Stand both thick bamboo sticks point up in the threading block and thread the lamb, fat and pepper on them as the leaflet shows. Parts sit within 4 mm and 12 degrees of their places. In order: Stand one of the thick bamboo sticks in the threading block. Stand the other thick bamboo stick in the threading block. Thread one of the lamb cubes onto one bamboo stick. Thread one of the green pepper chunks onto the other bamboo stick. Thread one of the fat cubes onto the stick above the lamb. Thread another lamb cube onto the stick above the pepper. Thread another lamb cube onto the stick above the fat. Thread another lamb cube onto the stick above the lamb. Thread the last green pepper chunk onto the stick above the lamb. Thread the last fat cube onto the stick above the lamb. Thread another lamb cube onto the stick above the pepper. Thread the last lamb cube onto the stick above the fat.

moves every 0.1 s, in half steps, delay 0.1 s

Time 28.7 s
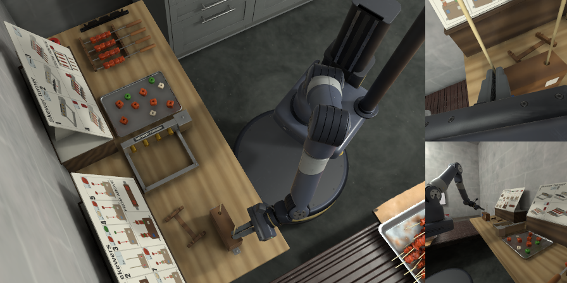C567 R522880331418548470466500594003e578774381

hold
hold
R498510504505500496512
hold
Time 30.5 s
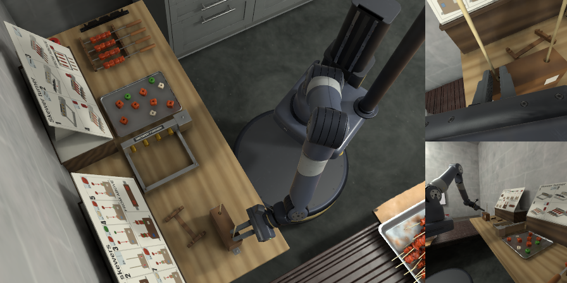C567 R522883332418550471466498594015e578775380

hold
hold
hold
hold
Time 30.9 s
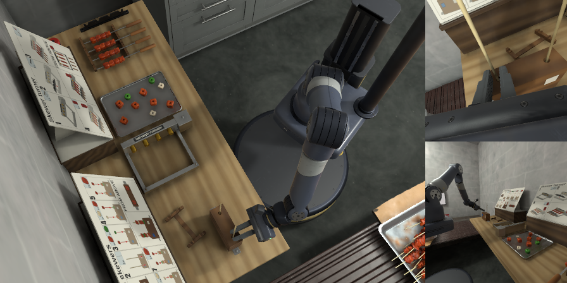C567 R522883332418550471466498594015e578775380

hold
hold
hold
hold
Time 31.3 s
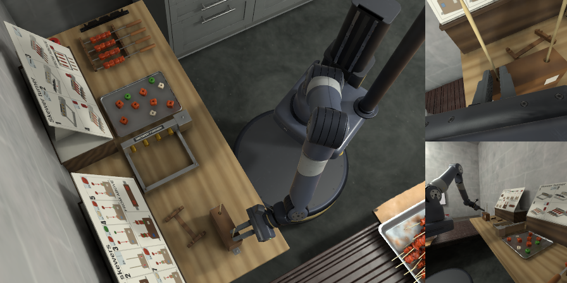C567 R522883332418550471466498594015e578775380

hold
hold
R501496504
R511486507
